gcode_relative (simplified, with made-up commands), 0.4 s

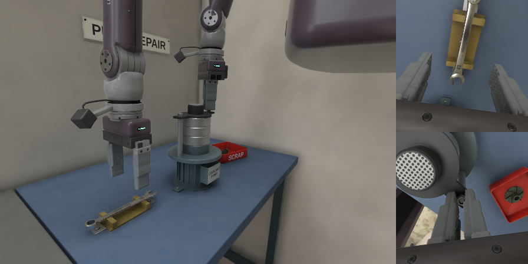R 385 -52 217, 0 0 -100, 79 -61 0, 11. L 401 215 87, 0 0 -100, 100 -1 0, 76. Base. Camera 56 447 276, 58 -79 -23, -80 -60 3

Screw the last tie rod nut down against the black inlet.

T1 G91 G1 X-0.3 Y-0.8 Z0.3 A0.0 B0.3 C37.6 S26.5
